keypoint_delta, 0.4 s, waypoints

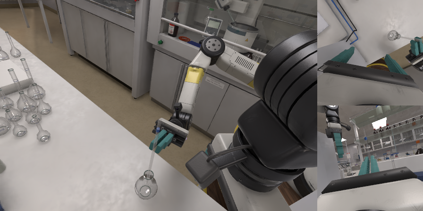R 47 383 283, -45 -37 -81, -87 0 49, 8. L 139 319 111, 0 100 0, -9 0 100, 110. Camera 647, 9 64 76, 99 -14 0

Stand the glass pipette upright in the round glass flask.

R500548500494500504507500496 L500500500
